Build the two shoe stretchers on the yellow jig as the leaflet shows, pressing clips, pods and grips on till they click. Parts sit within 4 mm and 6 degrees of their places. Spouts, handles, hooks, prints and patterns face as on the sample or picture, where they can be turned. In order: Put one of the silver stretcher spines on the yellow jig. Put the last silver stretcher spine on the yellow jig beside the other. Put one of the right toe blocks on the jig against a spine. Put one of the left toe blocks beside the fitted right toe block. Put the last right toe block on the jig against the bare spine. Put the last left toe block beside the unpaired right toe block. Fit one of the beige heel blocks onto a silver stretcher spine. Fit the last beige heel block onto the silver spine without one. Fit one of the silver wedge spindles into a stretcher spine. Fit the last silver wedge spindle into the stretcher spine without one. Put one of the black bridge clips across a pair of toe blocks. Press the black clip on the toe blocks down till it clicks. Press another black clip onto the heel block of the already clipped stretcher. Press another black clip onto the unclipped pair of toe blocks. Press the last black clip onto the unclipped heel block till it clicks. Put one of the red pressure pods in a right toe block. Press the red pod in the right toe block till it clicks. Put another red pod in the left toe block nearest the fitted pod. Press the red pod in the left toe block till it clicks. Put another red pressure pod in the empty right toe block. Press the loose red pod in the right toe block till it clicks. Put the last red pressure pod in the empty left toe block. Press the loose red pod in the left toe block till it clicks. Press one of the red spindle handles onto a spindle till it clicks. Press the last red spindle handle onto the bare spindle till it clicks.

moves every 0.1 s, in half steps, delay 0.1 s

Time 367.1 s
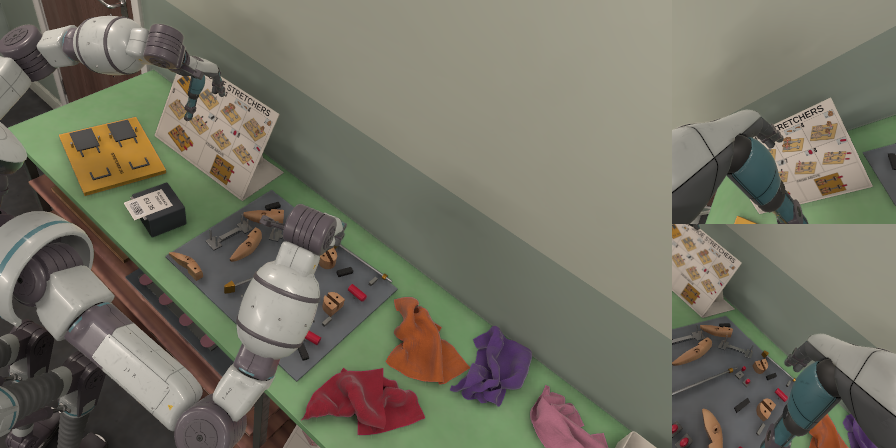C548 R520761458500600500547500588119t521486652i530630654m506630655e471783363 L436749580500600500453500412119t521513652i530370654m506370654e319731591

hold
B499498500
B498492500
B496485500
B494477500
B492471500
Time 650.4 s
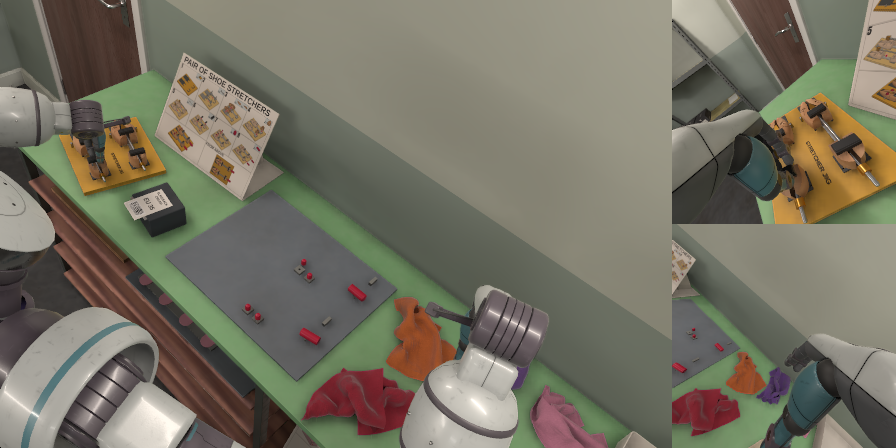C548 R584711377499600500546500589119t521486652i530630654m506630655e540747299 L356802573501600500553500415010t522458653i534428654m508428654e275717490

L501510502
L500508500
L502510499
L500510500
L500510500
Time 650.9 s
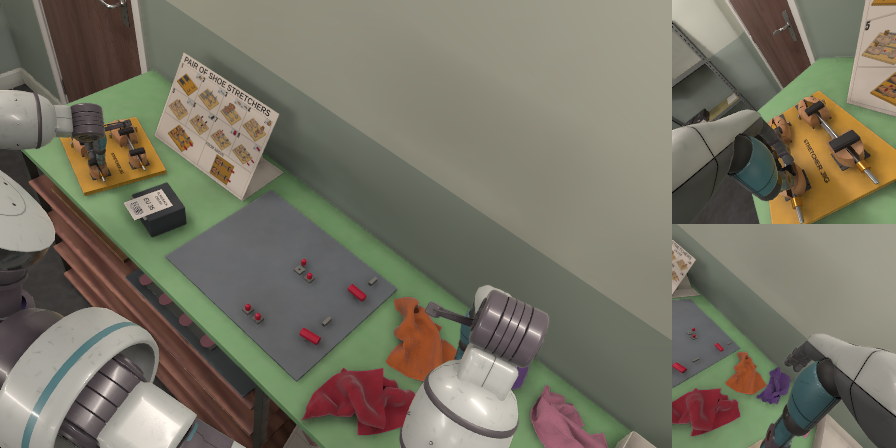C548 R584711377499600500546500589119t521486652i530630654m506630655e540747299 L357804573501600500553500415010t522458653i534428654m507428654e275718491

L500508500
hold
hold
hold
L500512500
L499518498
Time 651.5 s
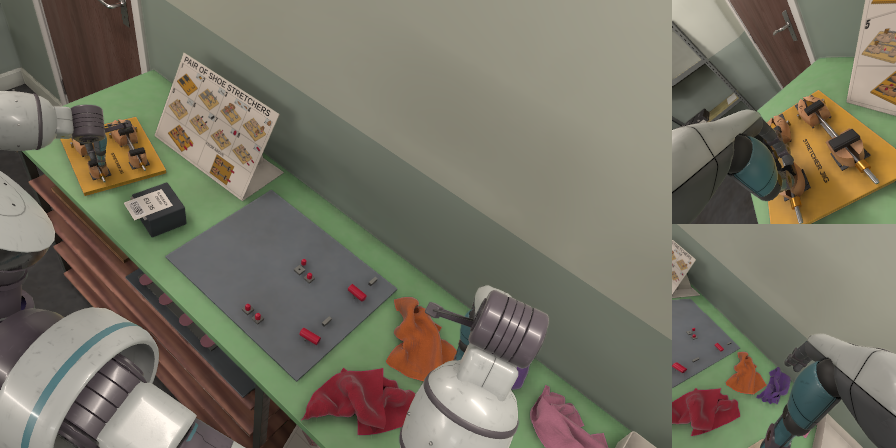C548 R584711377499600500546500589119t521486652i530630654m506630655e540747299 L357805573501600501553500415010t522458653i534428654m507428654e275718491

L499524498
L499532498
L499536498t504464485m500514493
L497540499
L497542499
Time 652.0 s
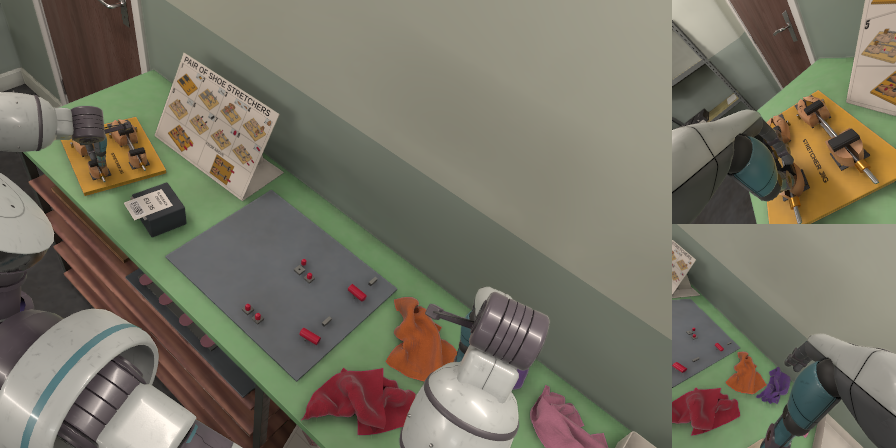C548 R584711376499600500546500589119t521486652i530630654m506630655e540747299 L357806573502600502553500415010t522459653i534428654m507428653e276719491

L497540499
L497530499
L497520499
L498510501
L497500499
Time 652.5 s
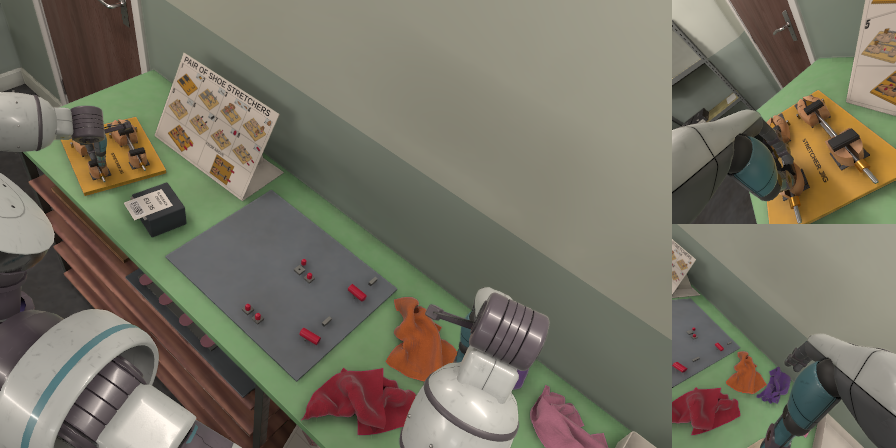C548 R584711377499600500546500589119t521486652i530630654m506630655e540747299 L357806573502600501553500415010t521458653i534428654m508428653e275719491

L499496498
L500494500
L500494500
L500494500
hold
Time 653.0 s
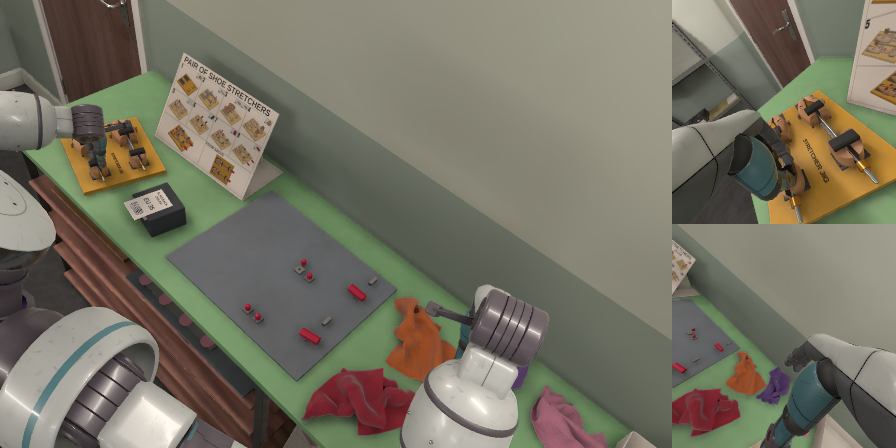C548 R584711377499600500546500589119t521486652i530630654m506630655e540747299 L357805573501600501553500415010t522458653i534428654m508428653e275719491

hold
hold
hold
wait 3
L499502498t503471489i497514495m500513494
L499506498t501489497i499505498m500505498
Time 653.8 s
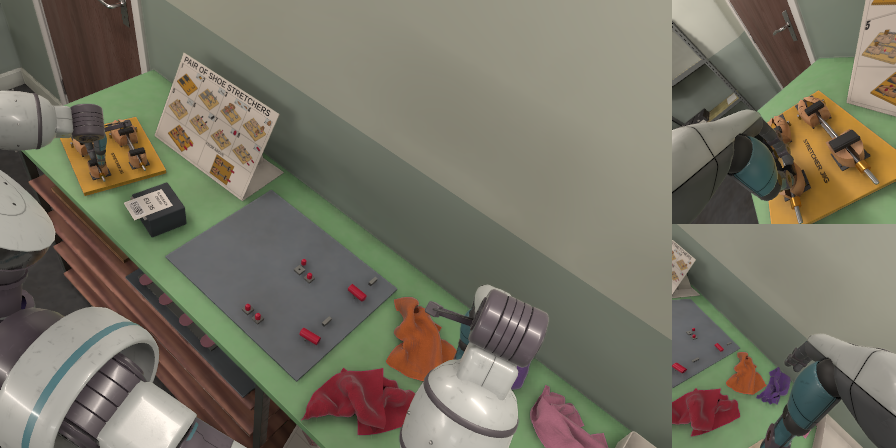C548 R584711377499600500546500589119t521486652i530630654m506630655e540747299 L357805573501600501553500415010t522458653i534428654m508428654e275719490

Lt500501500i500499500m499500500
L500500500m499499500
L500498500i500499500m500499500
L500496500t500500499m500499500
L500492500t500501500i500498500m500497500
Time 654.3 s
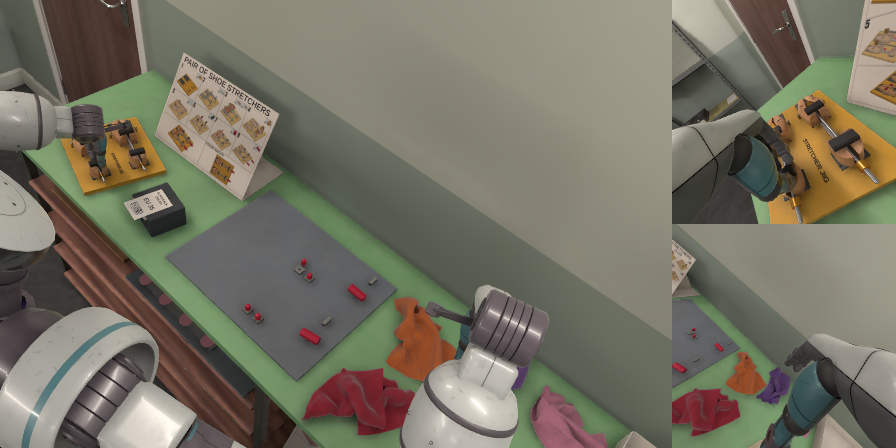C548 R584711377499600500546500589119t521486652i530630654m506630655e540747299 L357805573501600500553500415014t522461653i534426655m507426654e275719491

L500486500t500505500i500494500m500494500
L499472498m501494500
L499460498t500503500m501497500
L500466500m501499500
hold
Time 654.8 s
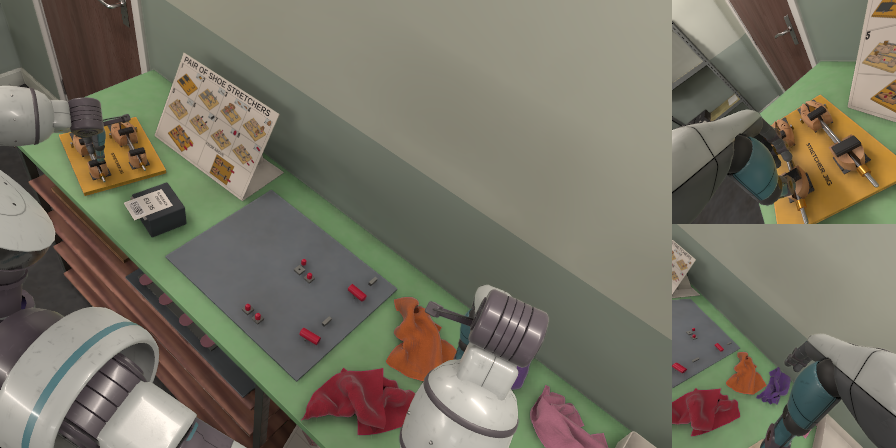C548 R584711377499600500546500589119t521486652i530630654m506630655e540747299 L357798573501600501553500415025t521465653i534420655m508420654e274717490

hold
hold
hold
Lt500501501i500497501
Lt499511502i498485503m499508495
Lt499528503i495469503m499522473
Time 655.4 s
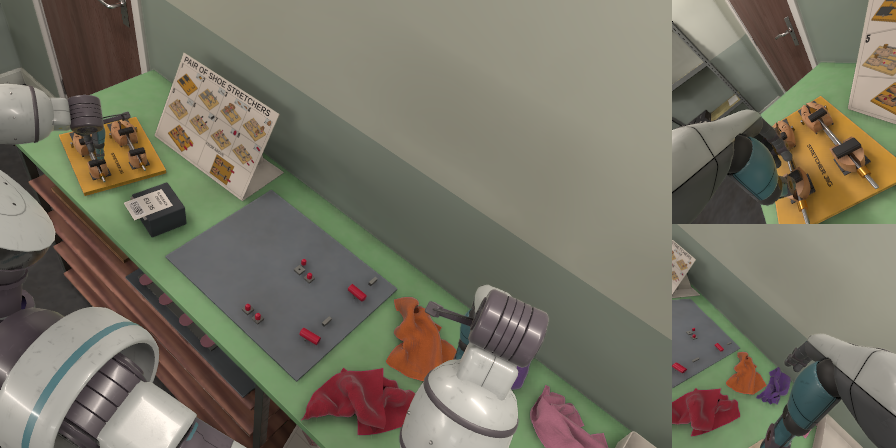C548 R584711377499600500546500589119t521486652i530630654m506630655e540747299 L357798573501600500553500415025t521465653i534419655m509420654e274717490

Lt500541499i492460499m499525453
Lt501536497i494467496m502515454
Lt501524496i493480495m502503468
Li495492497m500500484
Lm500501492
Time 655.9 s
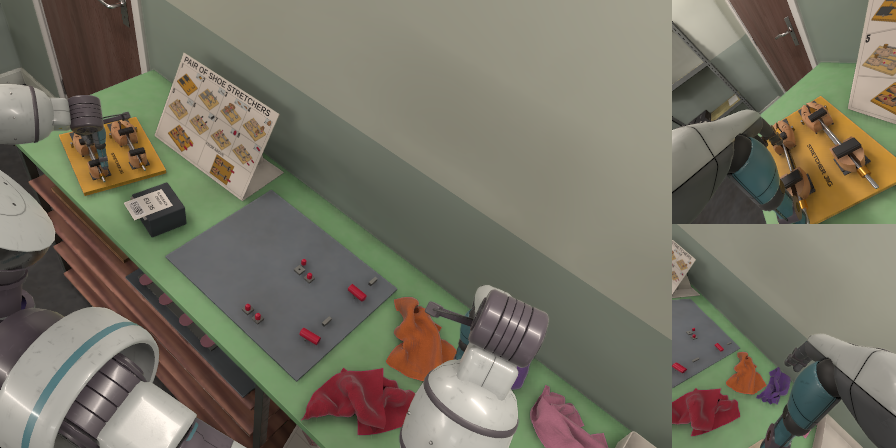C548 R584711377499600500546500589119t521486652i530630654m506630655e540747299 L357798573501600500553500415080t521509653i526373654m508445601e274717490

Lm500501496
L500494500t500496501i499503501
L500480500t500492501i499506502
L510468497500504500500t500489501i500509502
L525462487498510501500t500489500i500511501e501482502
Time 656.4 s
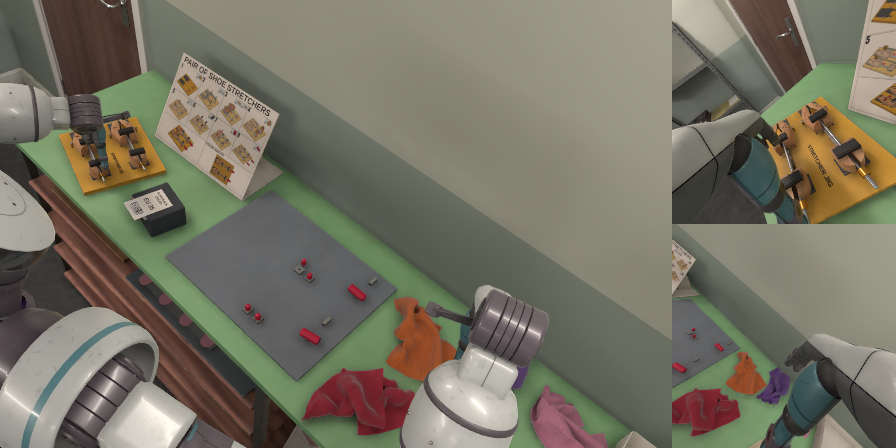C548 R584711377499600500546500589119t521486652i530630654m506630655e540747299 L357797573501600500553500415082t522511653i522372653m509446593e274716490

L550468475498514504500t500489500i500511500e516484511
L574476463499518505500t500489500i500510500e527490519
L592492455499522505500t500489500i500510500e538498524
L600496450499524505500t500489500i500510500e547502528
L604498448497524506500t500489500i500510500e556500532
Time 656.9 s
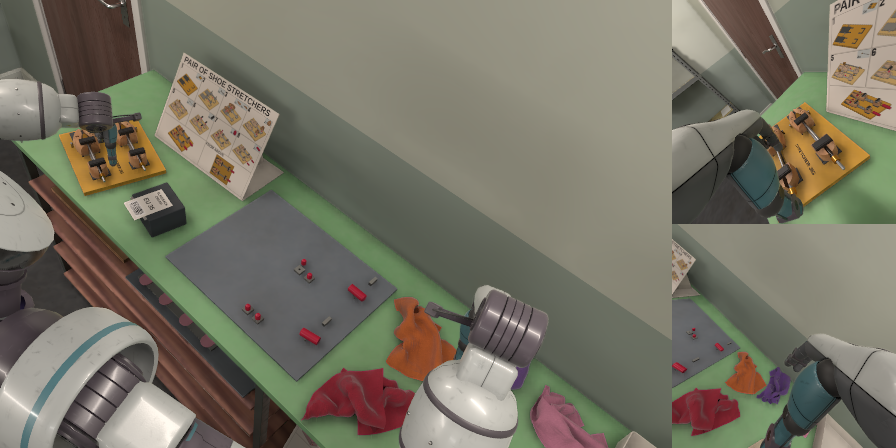C548 R584711377499600500546500589119t521486652i530630654m506630655e540747299 L368790567499600500543500410056t522494653i522389655m509446593e278714493

L606502447497524506500t500490500i500510500e562502533
L606502447497526506500t500491500i500510500e566502533
L607504446499526505500t500491500i501511500e569502531
L606504444499526505500t500491500i501511500
L605504445500524507500t500491500i501511500
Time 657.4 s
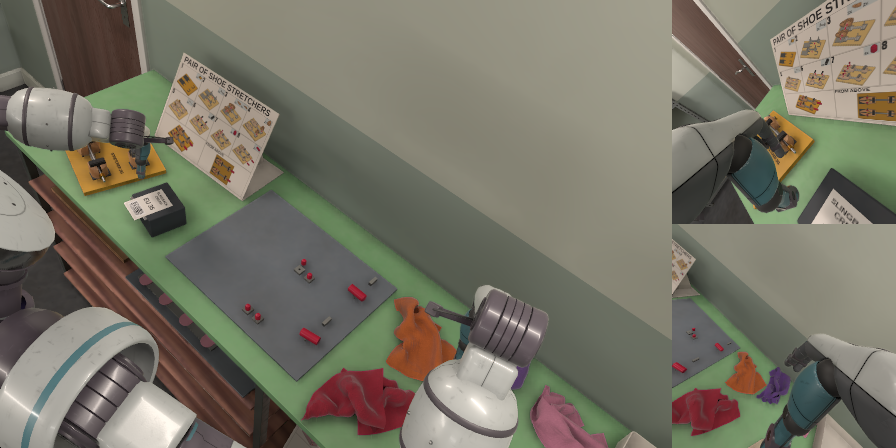C548 R584711377499600500546500589119t521486652i530630654m506630655e540747299 L396790552492600499520501402031t522477653i522406655m509446593e294714501

L605506445500524507500t499491500i500506500
L606506447500524504500t500492500i501506500
L606506447500524504500t500497500i500505500
L605506445501526506500i500502500
L606506444501526506500t501493498i501509498m500500499e594498517
